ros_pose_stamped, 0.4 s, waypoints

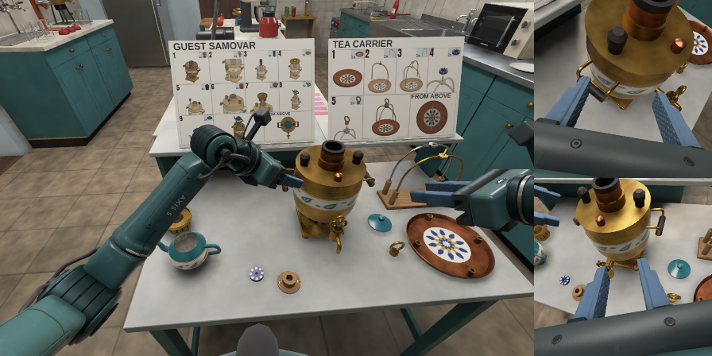R 422 -293 1049, 72 39 -57, 48 -88 0, 34. L 553 -59 991, 42 -65 -64, -84 -54 0, 72. Base. Camera 114 -3 1349, 76 -2 -64, -3 -100 0
right_pose: {position: {x: 0.4222, y: -0.2935, z: 1.0491}, orientation: {x: -0.860, y: -0.218, z: -0.448, w: 0.111}}
right_gripper: {position: 0.0335}
left_pose: {position: {x: 0.5525, y: -0.0594, z: 0.9914}, orientation: {x: 0.794, y: -0.434, z: 0.375, w: 0.203}}
left_gripper: {position: 0.0722}
base: {forward: 0.0000, left: 0.0000, turn_left: 0.000}

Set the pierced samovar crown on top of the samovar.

left_pose: {position: {x: 0.5767, y: 0.0779, z: 0.9354}, orientation: {x: 0.788, y: -0.437, z: 0.381, w: 0.207}}
left_gripper: {position: 0.1100}
base: {forward: -0.0002, left: 0.0001, turn_left: 0.000}
